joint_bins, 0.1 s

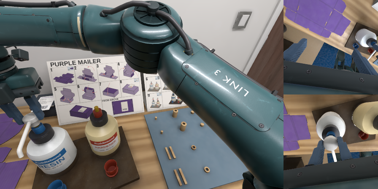R joints 115 -19 -97 54 118 -92 68, 422 170 246, 0 0 -100, 6 -100 0, 32. L joints -19 131 35 70 125 -111 15, 411 442 423, 0 0 -100, 16 -99 0, 110. Torso joints 344. Base. Head -19 36. Camera 111 -28 487, 76 -26 -59, -32 -95 0

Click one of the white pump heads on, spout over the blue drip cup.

127 128 128 129 127 129 128 52 128 128 128 128 128 128 128 255 128 128 128 128 128 128
